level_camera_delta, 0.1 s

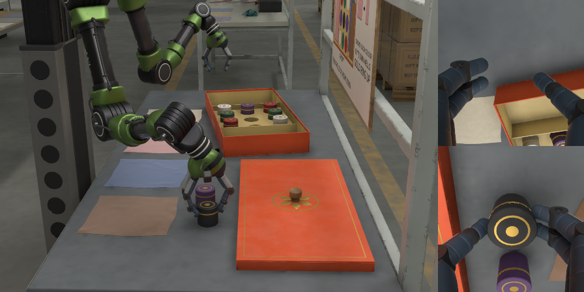R -39 637 1315, 0 100 0, -99 0 -13, 44, tips 0 -31 145, 12 30 146, -12 31 146. L -17 536 2443, 0 100 1, 98 0 -22, 50, tips 0 34 145, 12 -33 147, -12 -33 147. Base. Camera 1480, -1 34 94, 100 2 0

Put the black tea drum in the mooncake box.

R500489500500500500485t500515497i500488497m500488497 L500500500500500500499t500500500i500501500m500501500 B500500500
